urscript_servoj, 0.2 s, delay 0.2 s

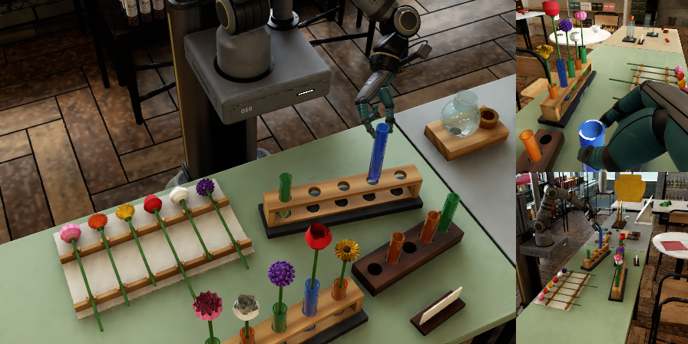R joints -6 16 34 114 109 -72 1, 490 112 224, 70 0 -71, 0 -100 0, 10, tips 13 23 105, 12 55 106, 6 37 55. Torso joints 492. Base. Camera 1194 -455 1102, -60 26 -75, 40 92 0
servoj([-0.0963, 0.2758, 0.6011, 1.9875, 1.9071, -1.2549, 0.0124])
rq_move(222)
set_thumb([0.013, 0.023, 0.105])
set_index([0.012, 0.055, 0.106])
set_middle([0.006, 0.037, 0.055])
set_torso([0.492])
set_base([0.000, 0.000, 0.0000])

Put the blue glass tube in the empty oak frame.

servoj([-0.1136, 0.3040, 0.5940, 1.9987, 1.8693, -1.2692, 0.0574])
rq_move(255)
set_thumb([0.012, 0.031, 0.103])
set_index([0.014, 0.046, 0.104])
set_middle([0.006, 0.038, 0.055])
set_base([0.000, 0.000, -0.0003])
